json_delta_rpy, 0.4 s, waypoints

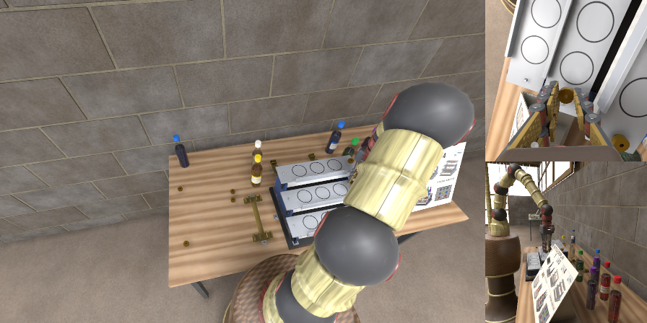R 259 -522 945, 0 1 -100, 100 8 0, 22. Base. Camera 40 146 1720, 55 -31 -77, -50 -87 0

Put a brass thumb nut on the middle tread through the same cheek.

{"arm": {"position": {"x": -6.0, "y": -25.3, "z": -16.7}, "rotation": {"roll": -0.8, "pitch": 0.2, "yaw": 3.7}, "grip": 0.09}, "base": {"forward": 0.2, "left": 0.7, "turn_left": 0.0}}
